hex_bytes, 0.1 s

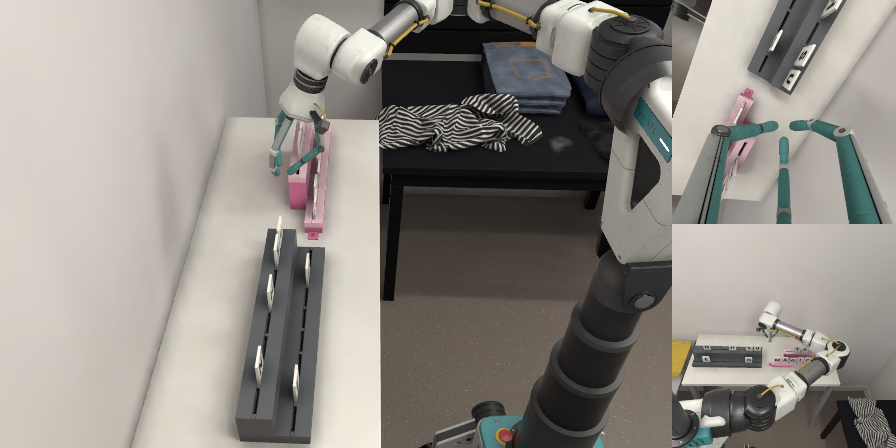R -112 823 1032, -29 96 2, -96 -29 4, 20, tips 0 -17 200, 14 8 199, -14 8 199. Base. Camera 1031, 0 69 72, 100 0 0

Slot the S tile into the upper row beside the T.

9377F7841800800800E29800800800800800800800800800800800800
